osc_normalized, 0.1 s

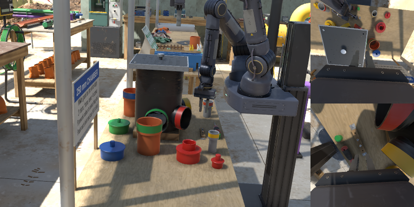R 280 -25 791, 1 -1 -100, 95 -31 2, 21. L 446 116 1259, -1 -1 -100, 1 100 -1, 18. Base. Camera 467 1897 1420, 4 -95 -30, -100 -5 4

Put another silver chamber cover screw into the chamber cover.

[-0.011, 0.017, -0.075, -0.007, 0.012, 0.116, 0.62, 0.000, 0.000, 0.000, 0.000, 0.000, 0.000, 0.67, 0.000, 0.000, 0.000]
